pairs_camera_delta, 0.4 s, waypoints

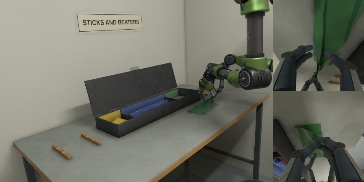R 549 6 1499, -11 99 6, 71 12 -69, 0, tips 0 -2 145, 12 4 146, -12 3 148. L 474 61 1432, 28 87 41, -73 -9 68, 30, tips 0 24 145, 12 -23 146, -12 -23 146. Base. Camera 1295, -8 -97 -24

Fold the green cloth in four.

R: position x=+0 y=+0 z=+0 thumb thumb_x=+0 thumb_y=+27 thumb_z=-18 index index_x=+0 index_y=-22 index_z=-13 middle middle_x=+0 middle_y=-25 middle_z=-15 | L: position x=+5 y=+3 z=+6 grip=-1 thumb thumb_x=+0 thumb_y=+0 thumb_z=+0 index index_x=+0 index_y=+0 index_z=+0 middle middle_x=+0 middle_y=+0 middle_z=+0 | base forward=+0 left=+0 turn_left=+0.0
